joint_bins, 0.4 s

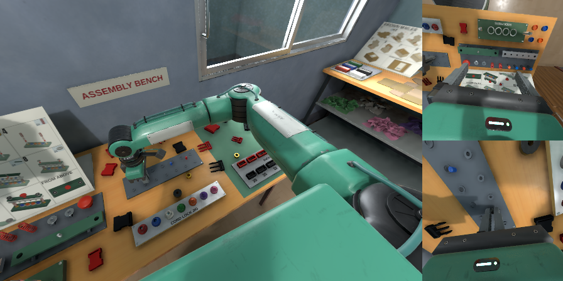R joints 82 10 -96 97 81 -84 8, 504 64 27, 0 -1 -100, -98 19 0, 7. L joints 101 82 -73 127 -71 111 -132, 386 401 286, -1 0 -100, 0 100 0, 110. Torso joints 559. Base. Camera 127 -31 569, 61 -29 -74, -42 -91 0

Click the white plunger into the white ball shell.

130 128 130 129 130 126 128 0 128 128 128 128 128 128 128 255 128 128 128 128
